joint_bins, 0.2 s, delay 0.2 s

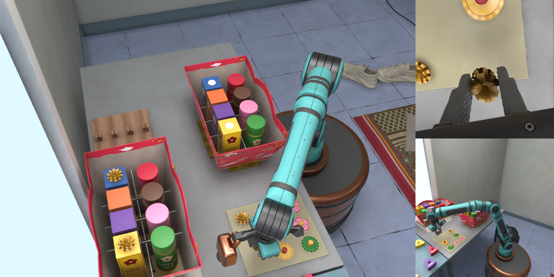R joints -32 20 76 -5 90 53, 726 396 63, -5 -14 -99, 34 93 -15, 30. Base. Camera 1160 734 1188, -38 -51 -77, -81 59 1

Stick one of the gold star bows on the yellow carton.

135 117 133 130 131 120 42 128 128 128
